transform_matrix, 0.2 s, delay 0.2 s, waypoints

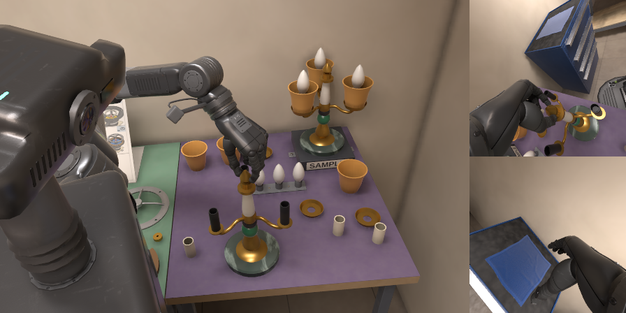R 338 -518 510, 0 0 -100, 100 0 0, 96, tips 15 -12 123, 21 106 124, 4 106 125, -13 107 122, -28 104 102. L 298 272 269, 0 0 -100, -50 86 0, 11, tips 16 -29 125, 16 -65 125, 6 -45 70, -10 -42 61, -21 -40 55. Base. Camera 91 -308 811, 24 74 -62, 93 -37 -8
right matrix: 0.000 1.000 0.004 0.338 1.000 0.000 0.001 -0.518 0.001 0.004 -1.000 0.510; gripper: 0.096; thumb: 0.015 -0.012 0.123; index: 0.021 0.106 0.124; middle: 0.004 0.106 0.125; ring: -0.013 0.107 0.122; little: -0.028 0.104 0.102
left matrix: -0.864 -0.503 0.000 0.298 -0.503 0.864 0.002 0.272 -0.001 0.001 -1.000 0.269; gripper: 0.011; thumb: 0.016 -0.029 0.125; index: 0.016 -0.065 0.125; middle: 0.006 -0.045 0.070; ring: -0.010 -0.042 0.061; little: -0.021 -0.040 0.055
base: 0.000 0.000 0.000

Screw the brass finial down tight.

right matrix: 0.000 1.000 -0.001 0.338 1.000 0.000 0.001 -0.518 0.001 -0.001 -1.000 0.510
left matrix: -0.864 -0.503 0.000 0.297 -0.503 0.864 0.002 0.272 -0.001 0.001 -1.000 0.270; gripper: 0.000; thumb: 0.009 -0.043 0.122; index: 0.022 -0.052 0.122; middle: 0.006 -0.045 0.069; ring: -0.010 -0.042 0.060; little: -0.021 -0.040 0.056
base: 0.000 0.000 -0.001
